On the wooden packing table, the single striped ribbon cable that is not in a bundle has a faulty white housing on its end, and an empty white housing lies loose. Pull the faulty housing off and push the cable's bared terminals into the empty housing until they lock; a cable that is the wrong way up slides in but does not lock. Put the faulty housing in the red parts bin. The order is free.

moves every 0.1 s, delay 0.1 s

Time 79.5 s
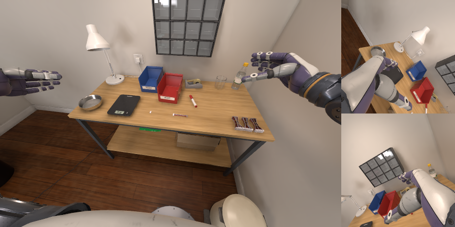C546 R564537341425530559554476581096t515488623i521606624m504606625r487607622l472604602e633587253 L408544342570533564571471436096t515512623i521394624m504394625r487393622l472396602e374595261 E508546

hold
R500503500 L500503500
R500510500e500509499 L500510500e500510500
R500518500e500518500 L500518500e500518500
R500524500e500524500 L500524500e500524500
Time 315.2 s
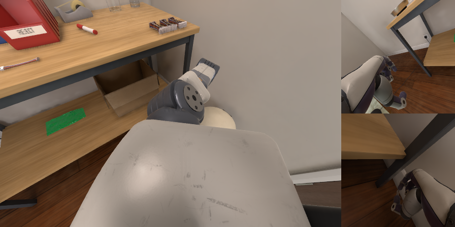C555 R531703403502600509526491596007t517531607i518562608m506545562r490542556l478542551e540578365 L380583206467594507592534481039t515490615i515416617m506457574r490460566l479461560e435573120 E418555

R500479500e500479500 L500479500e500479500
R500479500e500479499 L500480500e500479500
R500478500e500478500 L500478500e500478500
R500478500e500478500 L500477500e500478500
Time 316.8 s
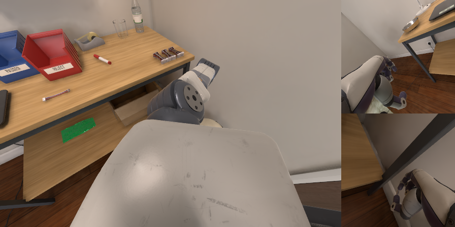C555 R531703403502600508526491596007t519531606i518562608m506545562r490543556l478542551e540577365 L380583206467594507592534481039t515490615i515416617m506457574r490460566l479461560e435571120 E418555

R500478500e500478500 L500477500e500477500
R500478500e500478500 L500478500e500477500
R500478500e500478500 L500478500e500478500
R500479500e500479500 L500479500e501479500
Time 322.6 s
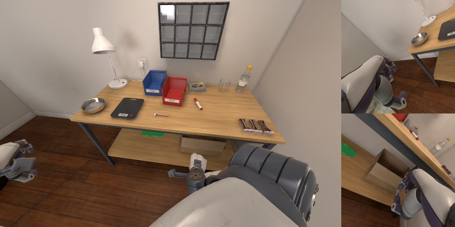C542 R530656324510597523525476594007t517531607i518562608m506545562r490543556l478542551e605608295 L392588296481594528553534422039t515490615i515416617m506457574r490460566l479461560e372577196 E462542

R452474515503495501500e454544473
R455471516503495501500t502505498e448541475
R457468517503496501500e442537478
R460463517503496501500e437531481
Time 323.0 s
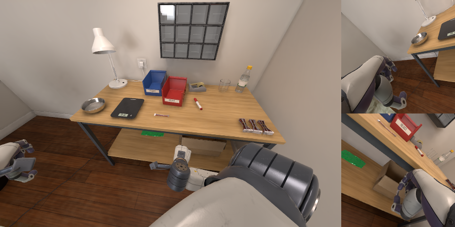C542 R511645331506596526519473594007t518531607i518562608m506545562r490543556l478542551e586626285 L392588296481594528553534422039t515490615i515416617m506457574r490460566l479461560e372577196 E462542

R463460517503496501500e433525484
R468457517503496500500e434518496
R472455518503497500500e439510516
R478452521503498500500e446501533
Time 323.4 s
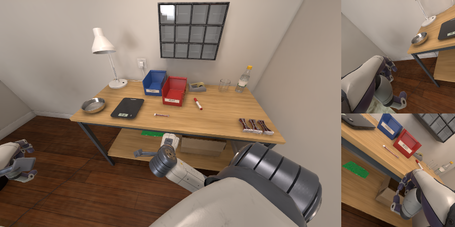C542 R497628338505595530515470594007t519531607i518562608m506545562r490543556l478542551e559637280 L392588296481594528553534422039t515490615i515416617m506457574r490460566l479461560e372577196 E462542

R485452524e452495540
R495454529502500501500e461491539
R504457534503501502500e468490533
R511465540503502503500
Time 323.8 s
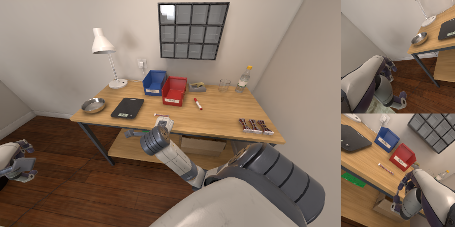C542 R492609349503594533514467593007t519531607i518562608m506545562r490543556l478542551e539636294 L392588296481594528553534422039t515490615i515416617m506457574r490460566l479461560e372577196 E462542

R512474545502504503500
R508483551502505504500e494488529
R502490555502505504500e499487530
R499495557502505504500e499487527
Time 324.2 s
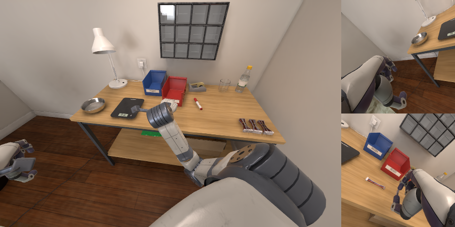C542 R495599368501594535521466592007t519531607i518562608m506545562r490543556l478542551e532631306 L392588296481594528553534422039t515490615i515416617m506457574r490460566l479461560e372577196 E462542

R499497557502506504500e496487523
R499498558502506504500
R500499558502505504500
R502500558501504504500
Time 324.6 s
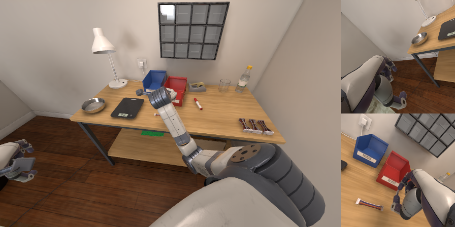C542 R495598391499593536529466589007t519531607i518562608m506545562r490543556l478542551e530626316 L392588296481594528553534422039t515490615i515416617m506457574r490460566l479461560e372577196 E462542

R503500558501504503500t499505497
R505501558500504503500
R506503558500503503500
R509505557499501502500
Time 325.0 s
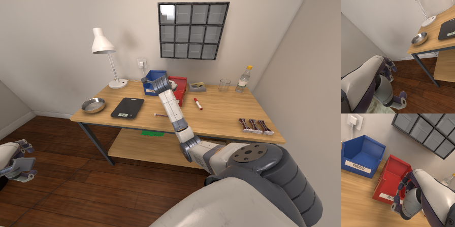C542 R497598414496594535535468588007t518531606i518562608m506545562r490543556l478542551e527618326 L392588296481594528553534422039t515490615i515416617m506457574r490460566l479461560e372577196 E462542

R511507557498500502500e504476525
R512512556497500502500
R512518554496501502500
R511529548495500502500
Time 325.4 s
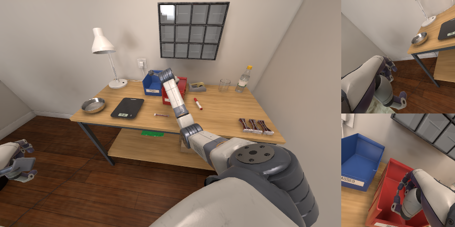C542 R500600435494595532536472589007t517531606i518562608m506545562r490543556l478542551e527608336 L392588296481594528553534422039t515490615i515416617m506457574r490460566l479461560e372577196 E462542

R510537542494500503500
R507541531495500503500
R505538521497500502500
R503531511
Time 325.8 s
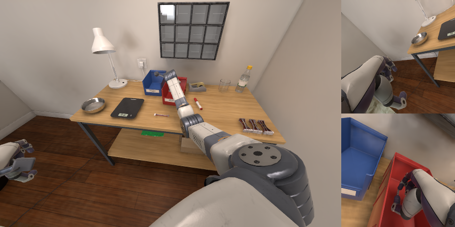C542 R504613451491597524537481591007t517531606i518562608m506545562r490543556l478542551e526598343 L392588296481594528553534422039t515490615i515416617m506457574r490460566l479461560e372577196 E462542

R502522506
R501512502
R501505501
hold
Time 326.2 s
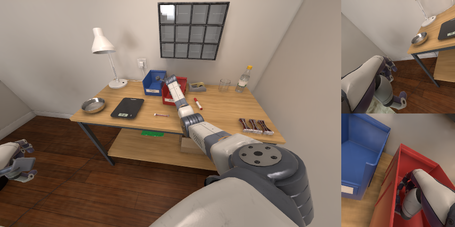C542 R505623454490597523537482591007t517531606i518562608m506545562r490543556l478542551e527598343 L392588296481594528553534422039t515490615i515416617m506457574r490460566l479461560e372577196 E462542

hold
hold
R500504500
R500508500
R500510500
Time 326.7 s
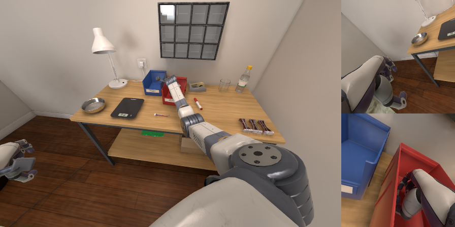C542 R505624454490597523537482591007t517531606i518562608m506545562r490543556l478542551e527598343 L392588296481594528553534422039t515490615i515416617m506457574r490460566l479461560e372577196 E462542

R500509500
R500507500
R500506500
hold
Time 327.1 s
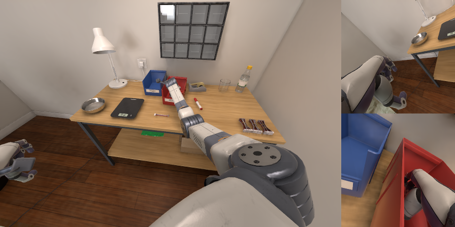C542 R505627454490597523537482591007t517531606i518562608m506545562r490543556l478542551e527599343 L392588296481594528553534422039t515490615i515416617m506457574r490460566l479461560e372577196 E462542

R500502500
hold
hold
Rt501502499i501497498
Rt501500500i500499500
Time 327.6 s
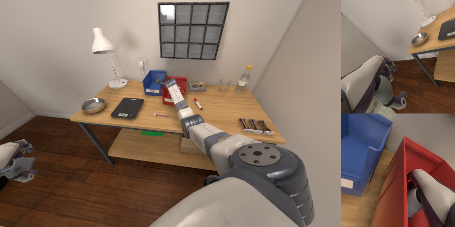C542 R505628454490597523537482591007t517531606i518562608m506545562r490543556l478542551e527599343 L392588296481594528553534422039t515490615i515416617m506457574r490460566l479461560e372577196 E462542

Rt500498500i500502500
Rt499495500i499505500
Rt499493501i499507499m500499503r500499502l500499501
Rt499496500i499505500m500499507r500500504l500498504
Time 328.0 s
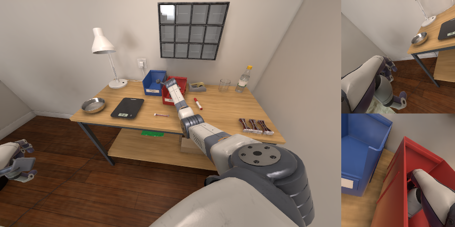C542 R505628454490597523537482591012t517528606i518565608m506545562r490543556l478542551e527599343 L392588296481594528553534422039t515490615i515416617m506457574r490460566l479461560e372577196 E462542

Ri500502500m500498507r500499504l500499503
Rm500500506l501499506
Rm500500505r500497504
Rm500501504r500498504l501499504
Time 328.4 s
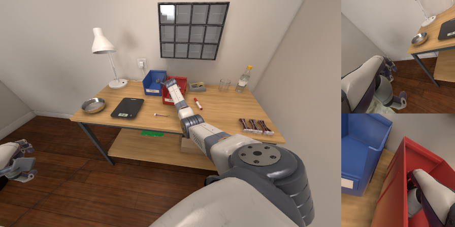C542 R505628454490597523537482591016t517525606i517569608m506543570r490542561l478540557e527599343 L392588296481594528553534422039t515490615i515416617m506457574r490460566l479461560e372577196 E462542

Rr500499504
Rr500500502
Rm500500501r500500502
R500497499
R499480498
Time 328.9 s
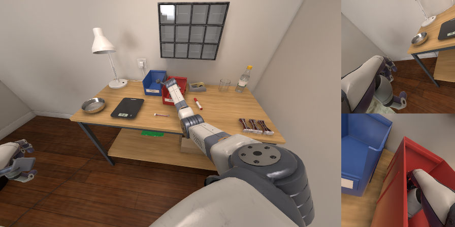C542 R505628454490597523537482591016t517525606i517569608m506544574r490540565l479539559e527599343 L392588296481594528553534422039t515490615i515416617m506457574r490460566l479461560e372577196 E462542

R498460495
R497449489502501499500
R496451481504500498500
R494458472505500498500
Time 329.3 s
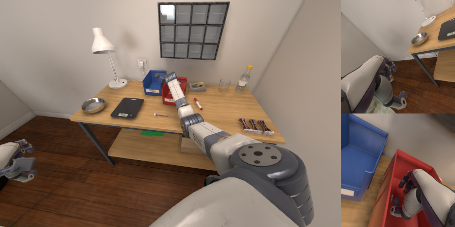C542 R504615452491597524538481591016t517525606i517569608m506544574r490540566l479539559e527598343 L392588296481594528553534422039t515490615i515416617m506457574r490460566l479461560e372577196 E462542

R493463465506500497500
R493470459505500497500
R492476454504500498500t500494501i499506500
R493482450504500498500t498486507i498514508e504522483
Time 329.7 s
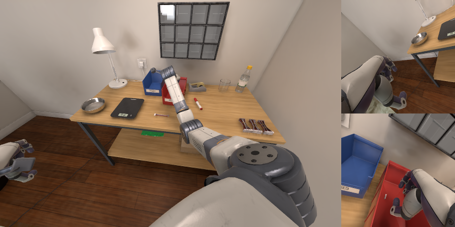C542 R502599439494595532537472589016t517525606i517569608m506544574r490540566l479539559e526605339 L392588296481594528553534422039t515490615i515416617m506457574r490460566l479461560e372577196 E462542

R495487449503500498500t497486508e506521482
R502490449502499497500t498490506i499510506
R511491451501499497500t498496503
R523494456500498496500t501498502
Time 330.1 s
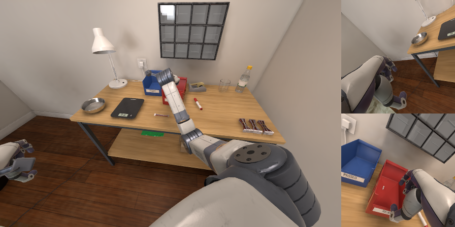C542 R500592419496593537536467587037t514511614i515583616m506544574r490540566l479539559e529614331 L392588296481594528553534422039t515490615i515416617m506457574r490460566l479461560e372577196 E462542

R532496462499498496500t501499501
R535498471498498496500
R532500478498498496500
R525500485498498497500
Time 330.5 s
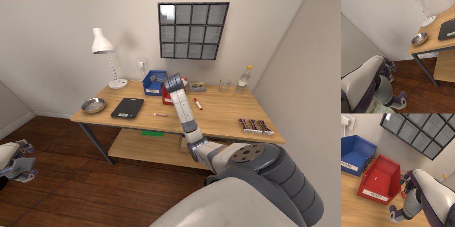C542 R511590404500593537532465588040t515509615i515584616m506544574r490540566l479539559e536620326 L392588296481594528553534422039t515490615i515416617m506457574r490460566l479461560e372577196 E462542

R517500489498499498500
R508500495
R503500498
hold
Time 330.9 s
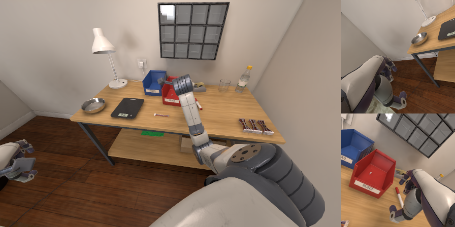C542 R519590399502593536529466589040t515509615i515584616m506544574r490540566l479539559e541622324 L392588296481594528553534422039t515490615i515416617m506457574r490460566l479461560e372577196 E462542

hold
hold
hold
hold
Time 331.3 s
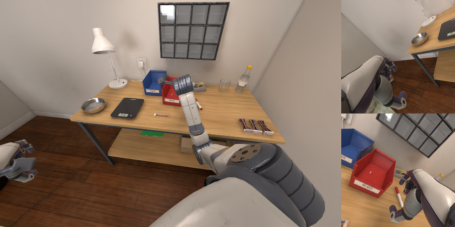C542 R519590399502594535529466589040t515509615i515584616m506544574r490540566l479539559e542622324 L392588296481594528553534422039t515490615i515416617m506457574r490460566l479461560e372577196 E462542

hold
hold
hold
hold
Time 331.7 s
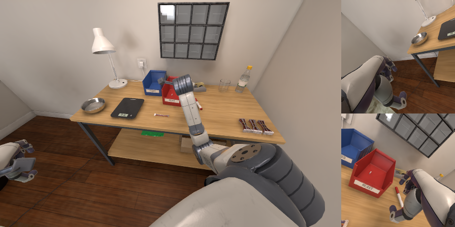C542 R519590399502594535529466589040t515509615i515584616m506544574r490540566l479539559e542622324 L392588296481594528553534422039t515490615i515416617m506457574r490460566l479461560e372577196 E462542

done
